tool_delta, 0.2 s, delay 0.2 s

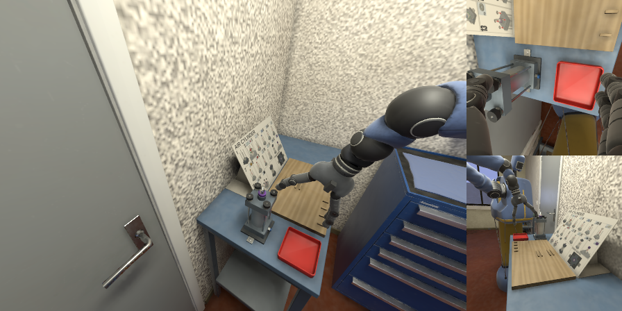R 229 435 376, -29 94 19, 79 35 -50, 152, tips 0 -87 178, 15 91 178, -15 91 178. Base. Camera 618, 0 55 83, 100 1 0

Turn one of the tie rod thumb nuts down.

R471494497499500500500t500496499i500500500m500500500 B500500500
